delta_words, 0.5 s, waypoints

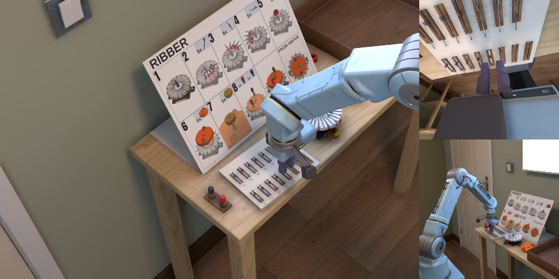R 76 1081 815, 0 100 1, 76 -1 65, 12. Camera 1887, -6 77 64, 100 8 0

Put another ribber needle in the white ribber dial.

R right 1 down 6 tipaway 0
